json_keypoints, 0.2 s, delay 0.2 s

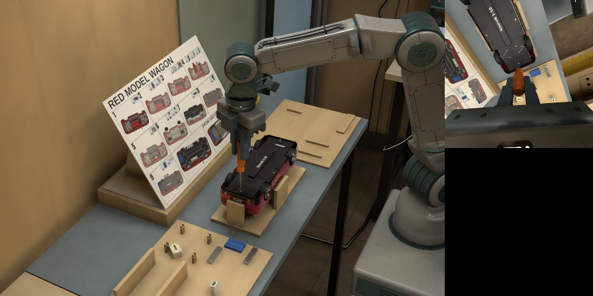R 455 241 216, 1 0 -100, -94 35 -1, 17. Camera -48 1219 983, 40 -72 -57, -88 -48 -2
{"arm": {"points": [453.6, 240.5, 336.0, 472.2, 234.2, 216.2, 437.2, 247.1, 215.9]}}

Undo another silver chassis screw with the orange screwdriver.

{"arm": {"points": [453.5, 240.5, 331.0, 464.3, 238.1, 211.1, 444.6, 243.0, 210.9]}}
